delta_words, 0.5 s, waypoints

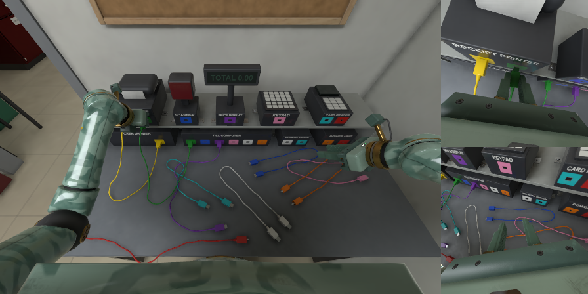R 332 433 308, -36 73 58, 85 -1 53, 35. L -289 452 446, 1 83 56, 100 -1 0, 18. Base. Head 0 53. Camera 629, 0 80 60, 100 0 0

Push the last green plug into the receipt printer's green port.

R right 0 L down 1 away 19 tipaway 1 close 18 B500500500
